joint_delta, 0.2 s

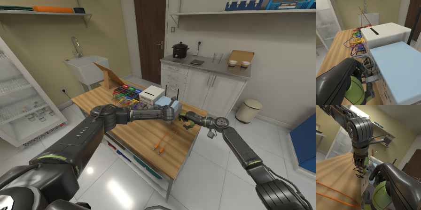R joints 45 20 -43 66 108 -50 -62, 574 3 116, 7 61 -79, 35 72 59, 18, tips 17 24 107, 17 70 107, 6 43 74, -10 40 66, -21 39 59. L joints 74 21 -94 78 30 -89 148, 635 154 92, 48 -11 -87, -29 -96 -4, 3, tips 18 -33 107, 19 -58 109, 6 -45 63, -10 -43 56, -22 -42 51. Torso joints 468. Base. Head 16 39. Camera 107 23 628, 75 21 -63, 27 -96 0

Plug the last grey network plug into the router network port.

R500499500499500500499501t500500500i500501500m500500499r500501500l501500500 L501496501491500504496497t503478486i504522484m500500500r500501501l500500500 B500500500
